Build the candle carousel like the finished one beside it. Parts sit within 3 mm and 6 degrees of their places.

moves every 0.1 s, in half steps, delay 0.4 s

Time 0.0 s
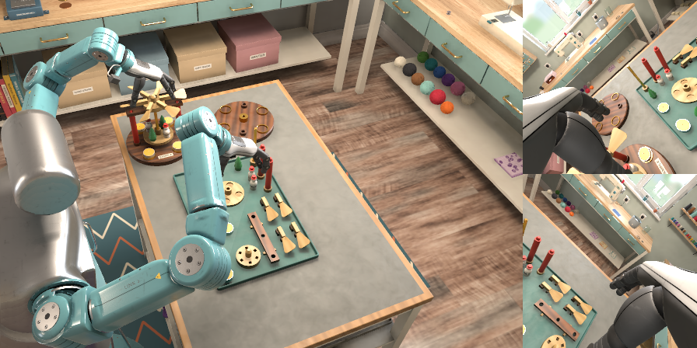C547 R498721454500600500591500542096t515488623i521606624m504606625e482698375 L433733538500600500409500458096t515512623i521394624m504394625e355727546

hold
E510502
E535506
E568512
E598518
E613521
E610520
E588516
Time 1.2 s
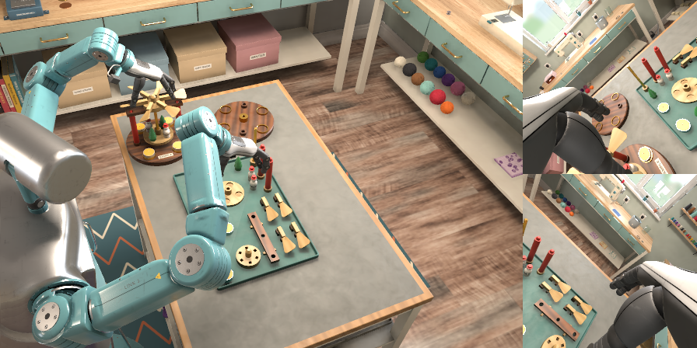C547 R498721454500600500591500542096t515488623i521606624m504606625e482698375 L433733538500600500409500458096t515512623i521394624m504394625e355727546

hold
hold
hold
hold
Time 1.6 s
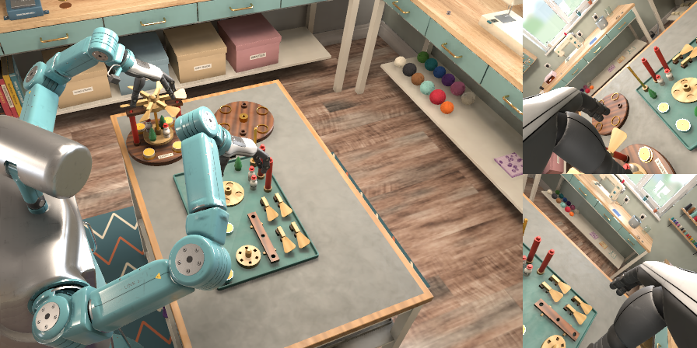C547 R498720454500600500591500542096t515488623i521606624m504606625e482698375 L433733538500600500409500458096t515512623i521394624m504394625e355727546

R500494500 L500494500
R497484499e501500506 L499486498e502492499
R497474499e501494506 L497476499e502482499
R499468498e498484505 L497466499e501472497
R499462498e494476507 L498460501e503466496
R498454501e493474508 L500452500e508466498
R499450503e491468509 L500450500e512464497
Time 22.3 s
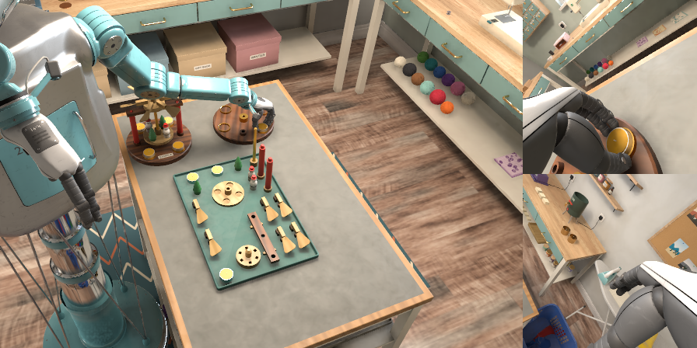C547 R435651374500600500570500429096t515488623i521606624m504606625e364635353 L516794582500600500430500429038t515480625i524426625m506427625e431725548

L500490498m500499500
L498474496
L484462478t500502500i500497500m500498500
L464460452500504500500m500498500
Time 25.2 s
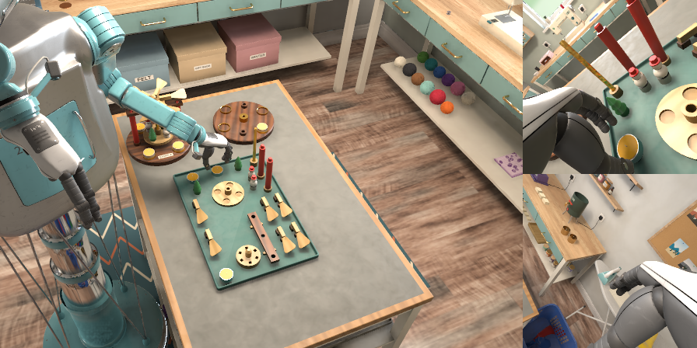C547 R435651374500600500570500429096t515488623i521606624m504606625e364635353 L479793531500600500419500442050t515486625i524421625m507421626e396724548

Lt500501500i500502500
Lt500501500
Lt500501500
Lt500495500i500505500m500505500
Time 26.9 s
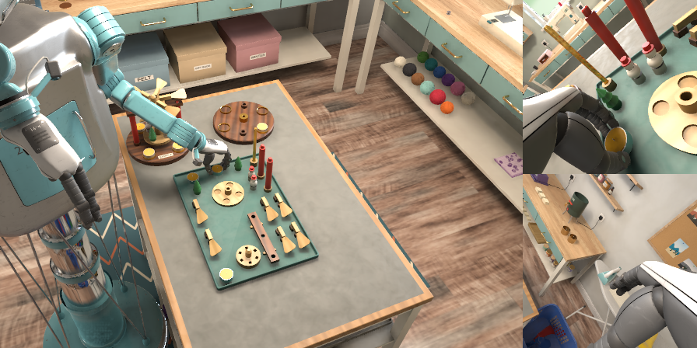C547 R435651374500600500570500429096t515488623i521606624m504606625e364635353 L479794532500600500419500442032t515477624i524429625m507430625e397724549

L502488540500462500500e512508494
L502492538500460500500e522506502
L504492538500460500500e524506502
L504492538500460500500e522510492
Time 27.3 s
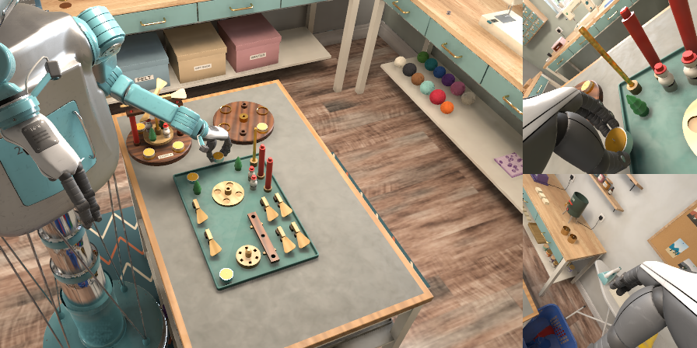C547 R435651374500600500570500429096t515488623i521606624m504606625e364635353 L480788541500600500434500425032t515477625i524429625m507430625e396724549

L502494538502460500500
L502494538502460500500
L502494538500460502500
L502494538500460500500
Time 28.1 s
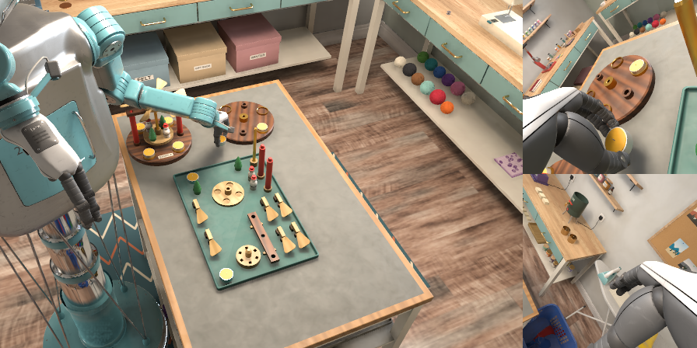C547 R435651374500600500570500429096t515488623i521606624m504606625e364635353 L481785557500600500487500401032t515477625i524429625m507430625e404728544

L502494540500460500500
L502494540500460500500
L504494538500462500500
L502496538502462502500
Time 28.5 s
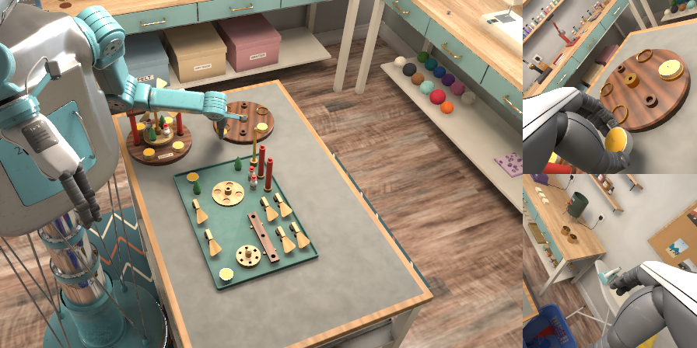C547 R435651374500600500570500429096t515488623i521606624m504606625e364635353 L481784564500600500512500401032t515477625i524429625m507430625e411731541

L502498542502462502500
L504502548500462500500
L504508546500470500500
L502518534500484500500
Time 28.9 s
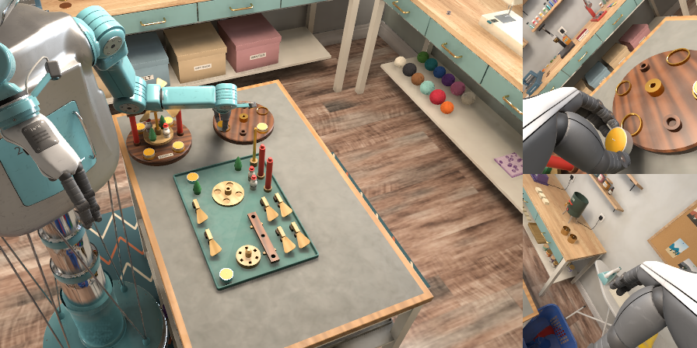C547 R435651374500600500570500429096t515488623i521606624m504606625e364635353 L482783573500600500542500409032t515477625i524429625m507430625e419731539

L500518520
hold
hold
L500500500
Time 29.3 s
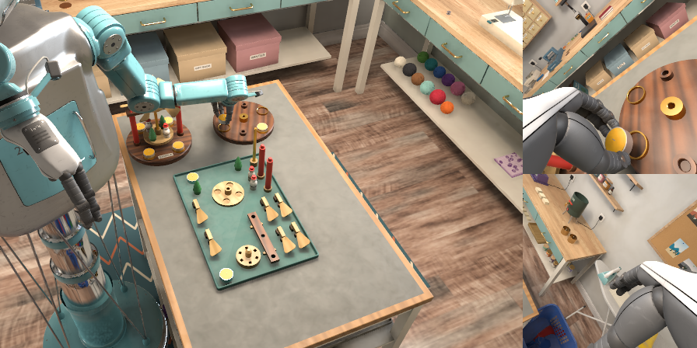C547 R435651374500600500570500429096t515488623i521606624m504606625e364635353 L482785581500600499558500418032t515477625i524429625m507430625e427730540

hold
L500504500
L500520498
L502536498
L502538498
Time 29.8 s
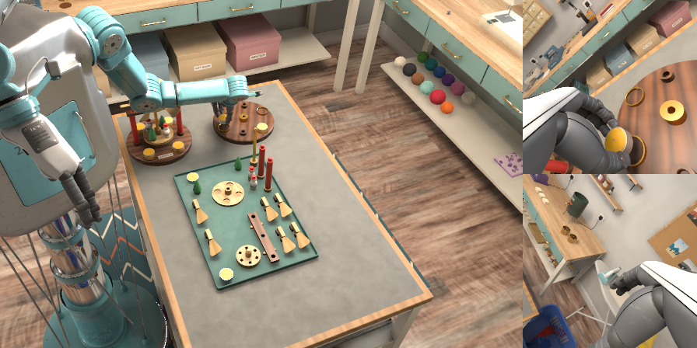C547 R435651374500600500570500429096t515488623i521606624m504606625e364635353 L482786582500600500558500418032t515477625i524429625m507430625e427730540

L502528500
L500516500
hold
L500502500500498500500
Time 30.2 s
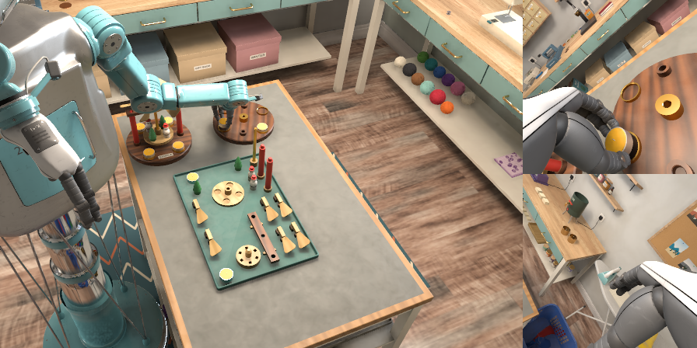C547 R435651374500600500570500429096t515488623i521606624m504606625e364635353 L483792582500600500557500418032t515477625i524429625m507430625e429730539

hold
hold
Lt500496499i500502500m500502499
Lt500499500i500500501m500501500
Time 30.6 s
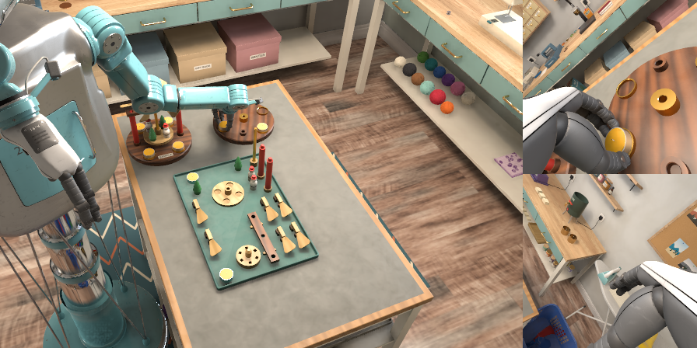C547 R435651374500600500570500429096t515488623i521606624m504606625e364635353 L483794582500600500558500419032t515477625i524430625m506430625e429730538

Lt500501500i500499500m500499500
Lt500502500i500498500m500498500
Lt500502500i500497499m500497500
Lt500503500i500497500m500496501
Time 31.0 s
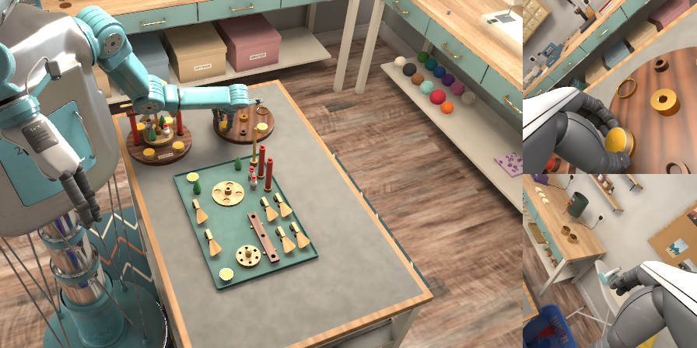C547 R435651374500600500570500429096t515488623i521606624m504606625e364635353 L483794582500600500558500419033t515477625i524429625m507430625e430730538

L500500500t500505500i500495500m500493501
Li500497500m500495500
hold
hold
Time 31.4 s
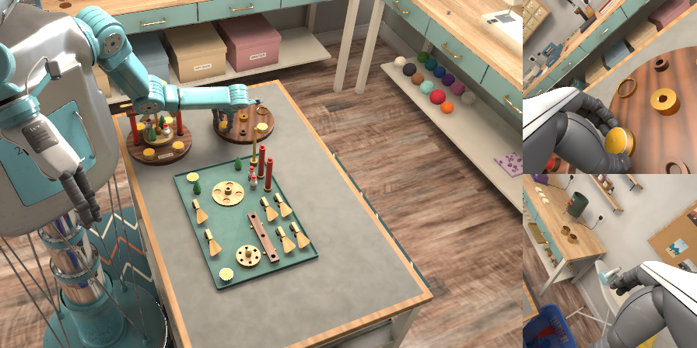C547 R435651374500600500570500429096t515488623i521606624m504606625e364635353 L483794582500600500558500419039t515480625i524426625m507426625e430730538

L498490498i499499500
L496470492
L492460476500508500500
L484462454500520500500
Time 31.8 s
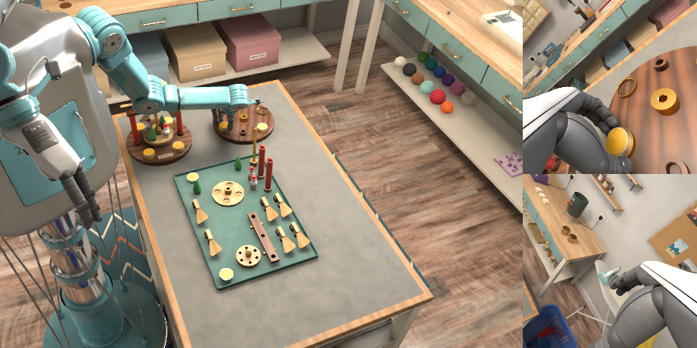C547 R435651374500600500570500429096t515488623i521606624m504606625e364635353 L483794582500600500558500419046t515484625i524424625m507422625e430730538

L477474442500530500500t500502499i500498500m500498500e436510495
L479484446500534500500e438504501
L482490452500538500500
L482494454500538500500
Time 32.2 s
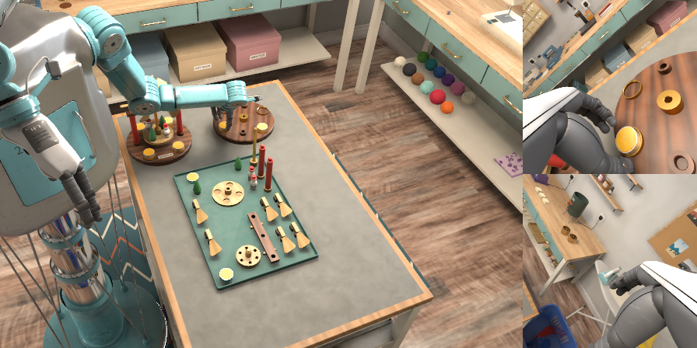C547 R435651374500600500570500429096t515488623i521606624m504606625e364635353 L481787577500600500553500415047t515484625i523423625m507422625e423732537

L482496454500538500500
L484496454498538500500
L484496454498538500500e454486516
L484496454500538502500e458478532
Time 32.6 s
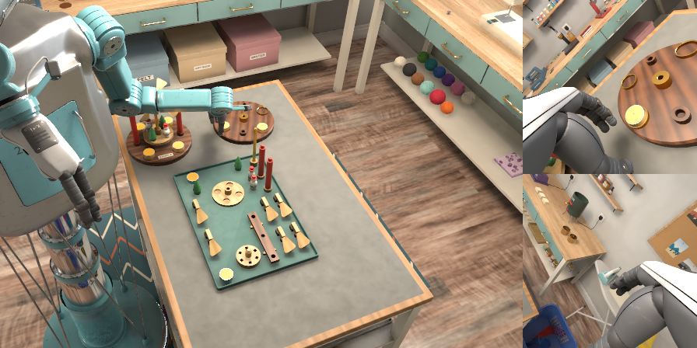C547 R435651374500600500570500429096t515488623i521606624m504606625e364635353 L476784565500600501526501403050t515486624i524421625m507420625e411732537

L484496456500538500500e464472542
L484496456500538500500e470470546
L482496454498538500500e479466548
L482496454498538500500e482468544
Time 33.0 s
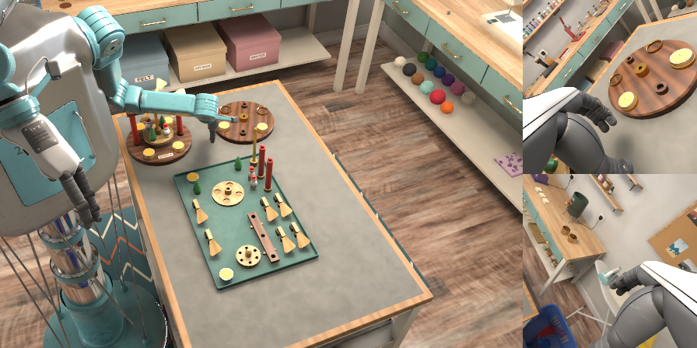C547 R435651374500600500570500429096t515488623i521606624m504606625e364635353 L473783555500600501498501400050t515486624i524421625m507420625e401729541

L482496454498538500500e480472532
L482496454500538500500
L482496454500538500500
L482498454500538500500
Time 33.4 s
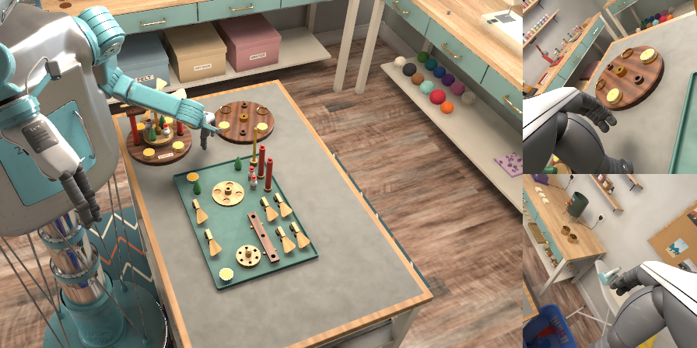C547 R435651374500600500570500429096t515488623i521606624m504606625e364635353 L469783546500600500470500404050t515486624i524421625m507420625e396723550

L484498454498538500500
L484500454498538500500
L481502452500536500500e498484518
L479506446500532500500e502492512
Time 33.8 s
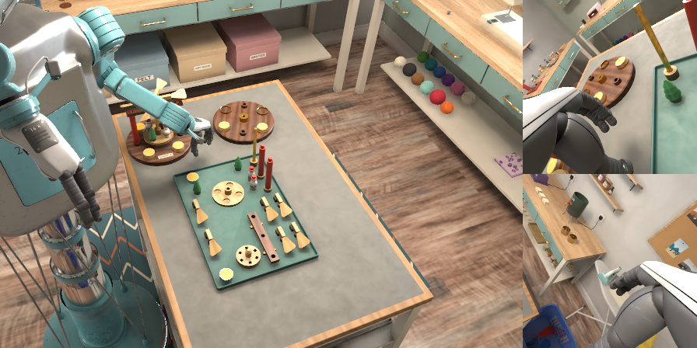C547 R435651374500600500570500429096t515488623i521606624m504606625e364635353 L465782536500600500445501416050t515486624i524421625m507420625e391718554

L481512450500524500500
L488520464500514502500
L494518480
hold
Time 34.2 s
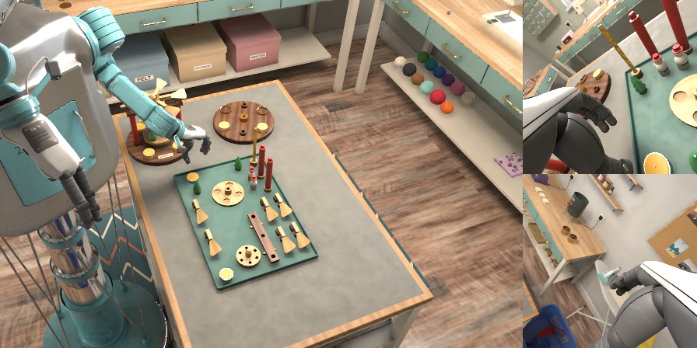C547 R435651374500600500570500429096t515488623i521606624m504606625e364635353 L462782527500600500428501431050t515486624i524421625m507420625e391716557

L498502500
hold
hold
L500518500
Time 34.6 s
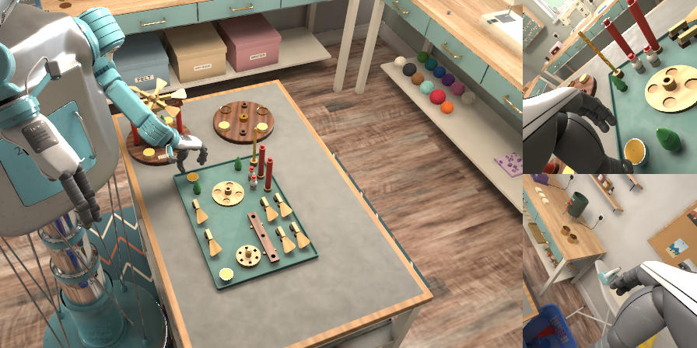C547 R435651374500600500570500429096t515488623i521606624m504606625e364635353 L460785522500600501424500435050t515486624i524421625m507420625e391717555

L500536502
L500548500
L500548500t501497500i500502500m500502500
L500540500t501495500i500504500m500505500
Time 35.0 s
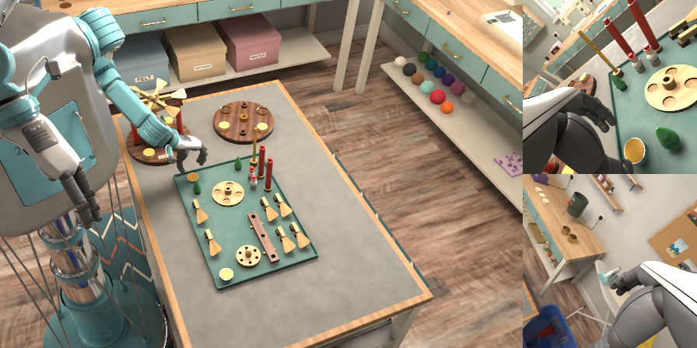C547 R435651374500600500570500429096t515488623i521606624m504606625e364635353 L460787522500600500424500435050t515486624i524421625m507420625e391717555

L500528500e506504496
L500514500i500501500m500501500
Lt500494500i500502500m500502500
Lt500501500i500499500m499500500
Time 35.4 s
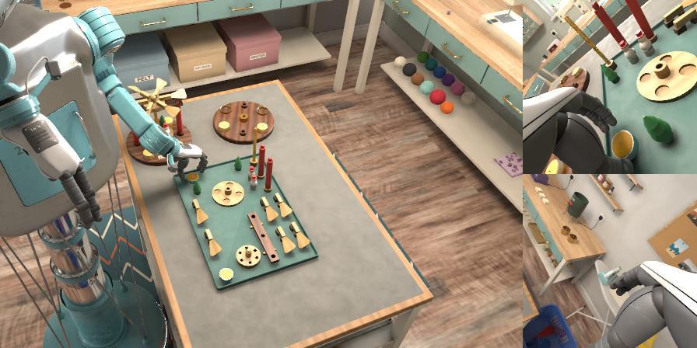C547 R435651374500600500570500429096t515488623i521606624m504606625e364635353 L460796522499600501424500435047t515484624i523423625m507422625e391720552

L500500500t500498500i500502500m500503500
Lt500502500i500501500m500501500
Lt500497500i500504500m500504500
Lt500497500m500504500
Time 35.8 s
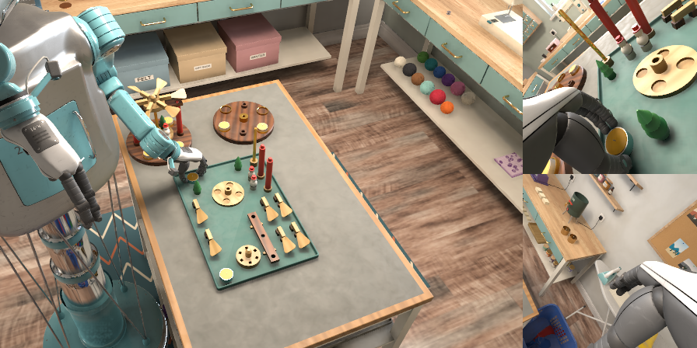C547 R435651374500600500570500429096t515488623i521606624m504606625e364635353 L460798522500600500424500435040t515480624i523425625m506425625e392720552

Lt500496500i500504500m500504500
Li500503500m500504500
Lt500502500i500501500m500502500
Lt500497500
Lt500493499i500501500m500502499
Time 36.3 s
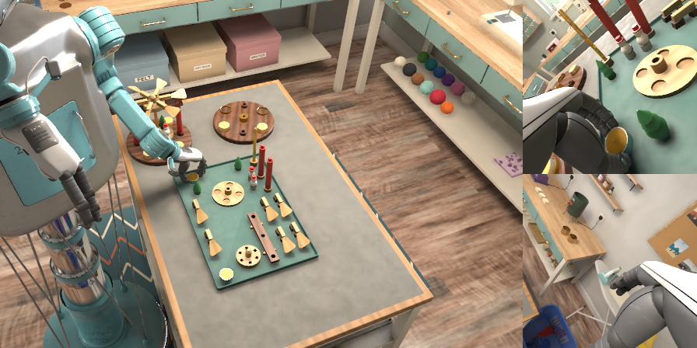C547 R435651374500600500570500429096t515488623i521606624m504606625e364635353 L460798522500600500424500435034t515478624i524429625m506430625e392720552

Lt500491499i500502500
Li500503500m500503499
Li500504499m500504499
L500488500i499505499m500505499
L500470502
L502446508t501493499i499504500
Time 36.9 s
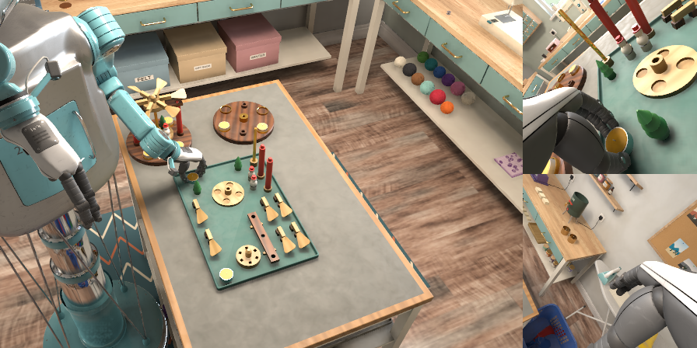C547 R435651374500600500570500429096t515488623i521606624m504606625e364635353 L460798522500600500424500435032t515477624i524429625m506430625e392720552

L506424520500498498500e494472532
L510420538500494500500e496466538
L517432558500486500500e498466536
L519452570500478500500e498472526
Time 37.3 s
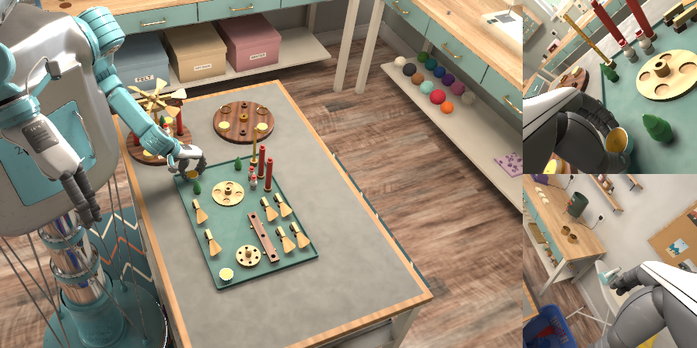C547 R435651374500600500570500429096t515488623i521606624m504606625e364635353 L460792523500600500424500435032t515477624i523430625m506431625e391718554

L521470576500470500500e500486514
L521484576500464500500e502498504
L521496576500462500500e506506498
L521502576502462500500e510508496
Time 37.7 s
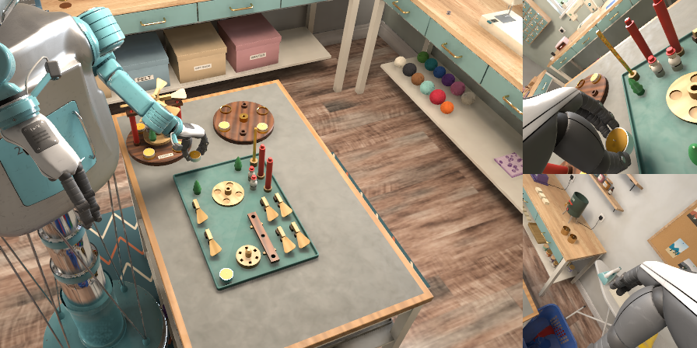C547 R435650374500600500570500429096t515488623i521606624m504606625e364635353 L463778533500600500430500428032t516477624i523430626m506431625e390711561

L521506578502464500500e514510496
L521506576502464500500e518512496
L521506576500462500500e522514496
L523506576500462500500e528516496
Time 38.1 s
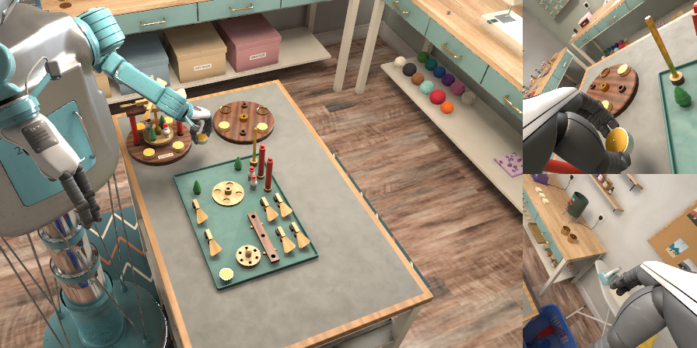C547 R435650374500600500570500429096t515488623i521606624m504606625e364635353 L467776549500600500451500413032t516477624i523430626m506431625e391712561

L521508576502462500500e532514496
L521506576502464500500e536514498
L521506576502464500500e540512500
L521506576500464500500e544510500
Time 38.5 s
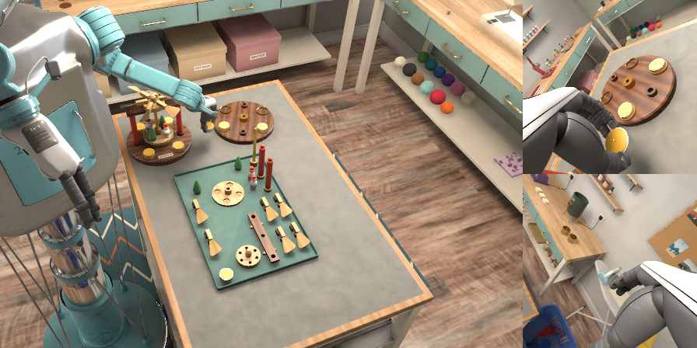C547 R435651374500600500570500429096t515488623i521606624m504606625e364635353 L472778567500600499480499402032t516477624i523430626m506431625e396714560

L521508576500464500500e550508499
L521510578502462500500e554506499
L521512580502462500500e562502499
L521514578502468500500e562498501
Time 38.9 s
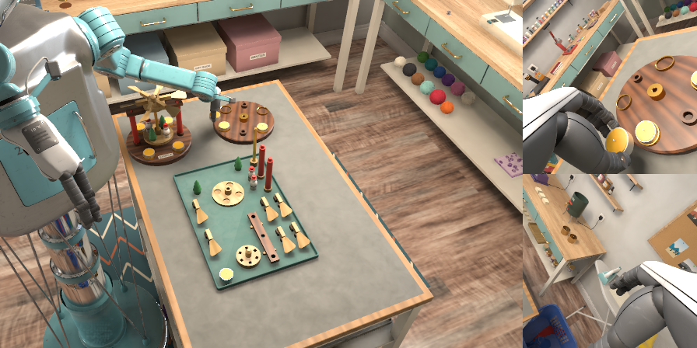C547 R435650374500600500570500429096t515488623i521606624m504606625e364635353 L476779583500600499506499400032t516477624i523430626m506431625e404717560

L521518574502478500500e560494503
L517522560502486500500t499492498i500503499m500503499
L510522540
L504518520
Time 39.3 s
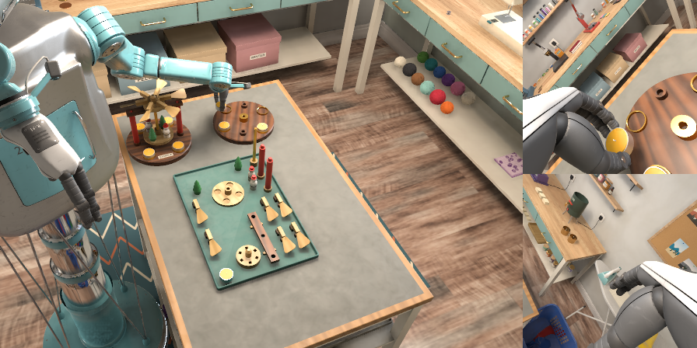C547 R435651374500600500570500429096t515488623i521606624m504606625e364635353 L481782600500600500531500405032t516477624i523430626m506431625e417717560

hold
hold
L500500500
hold
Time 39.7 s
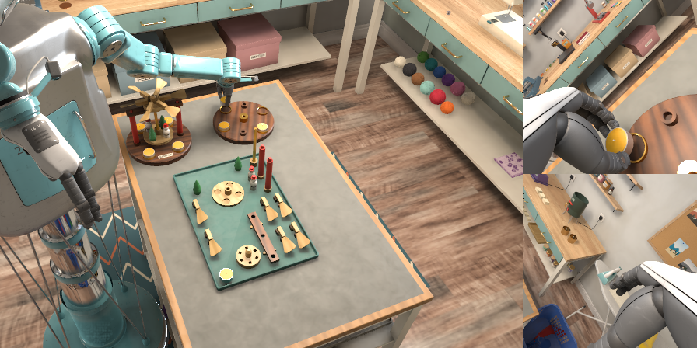C547 R435651374500600500570500429096t515488623i521606624m504606625e364635353 L483786607499600500535500406032t515477624i524430625m506431625e425717560

L500504500t501493499m500504499
L502520500
L502536500
L502538500
L500530500
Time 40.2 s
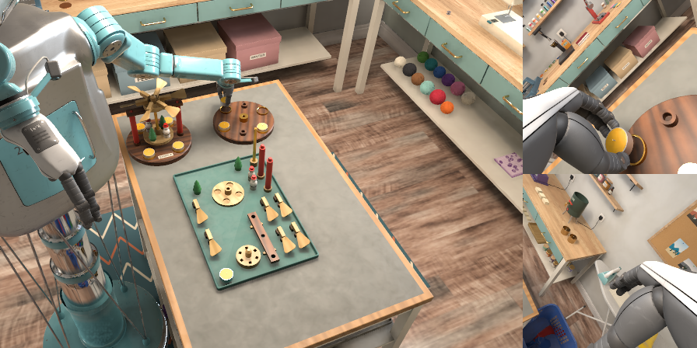C547 R435651374500600500570500429096t515488623i521606624m504606625e364635353 L483786607500600500535500406032t515477624i524430625m506431625e425717560

L500516500500500498500
hold
hold
hold
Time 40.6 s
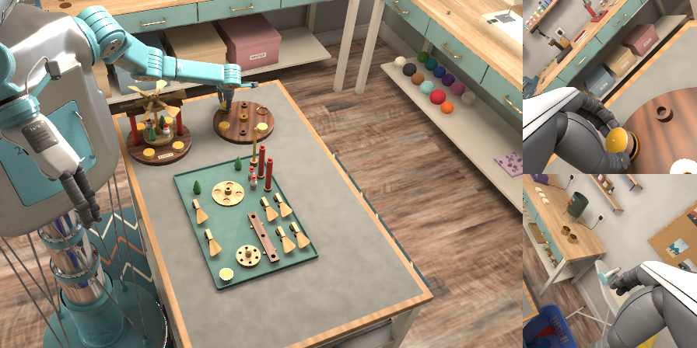C547 R435651374500600500570500429096t515488623i521606624m504606625e364635353 L483793607499600500535500406032t515477624i524430625m506431625e428718558

L498498498
L496496498
L496500500
L498504500
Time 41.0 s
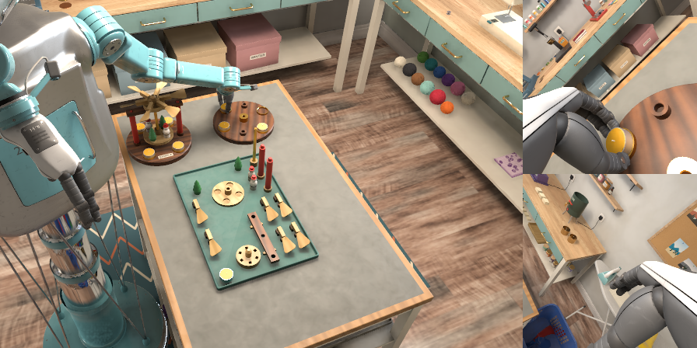C547 R435651374500600500570500429096t515488623i521606624m504606625e364635353 L483794607500600500535500406032t515477624i524430625m506431625e428718558

hold
hold
hold
Lt500496500i500502500m500502500
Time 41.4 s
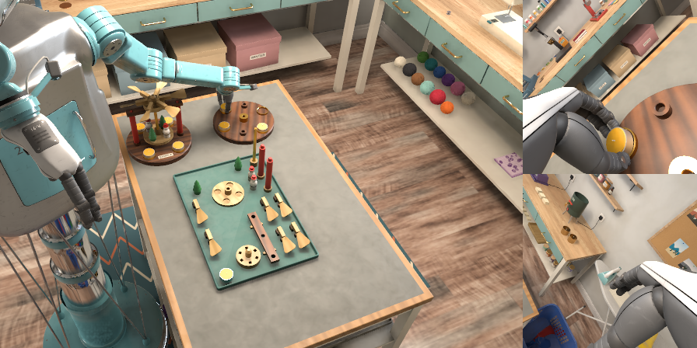C547 R435651374500600500570500429096t515488623i521606624m504606625e364635353 L482794607500600500535500406032t516477624i524430625m506431625e427718558

Lt499500500i500501500m500501500
Lt500501500i500499500m500499500
Lt500502500i500498500m500498500
L500502500t500502500i500497500m500497500
Lt500503500i500497500m500496500
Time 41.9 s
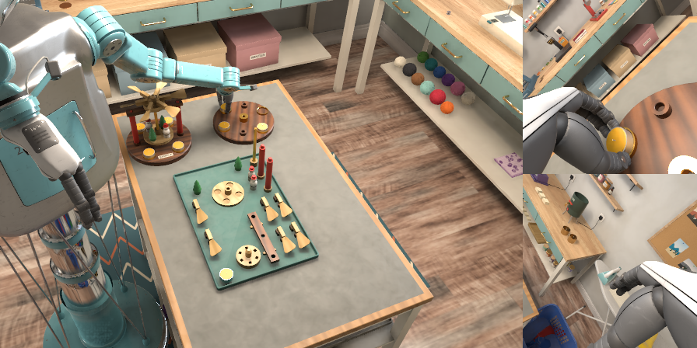C547 R435651374500600500570500429096t515488623i521606624m504606625e364635353 L482794607500600500535500406033t516478625i524429625m506431626e427718558

Lt500504500i500495500m500493500
hold
hold
Lm500499500
